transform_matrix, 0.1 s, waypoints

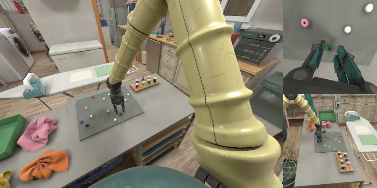R 639 -64 67, 1 0 -100, -5 -100 0, 34. Base. Camera 129 -31 626, 71 -28 -65, -37 -93 0
matrix: 0.999 -0.051 0.009 0.639 -0.051 -0.999 -0.005 -0.064 0.010 0.004 -1.000 0.067; gripper: 0.034
base: 0.000 0.000 0.000

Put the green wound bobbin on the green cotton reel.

matrix: 0.999 -0.047 0.006 0.636 -0.047 -0.999 -0.005 -0.062 0.006 0.005 -1.000 0.066
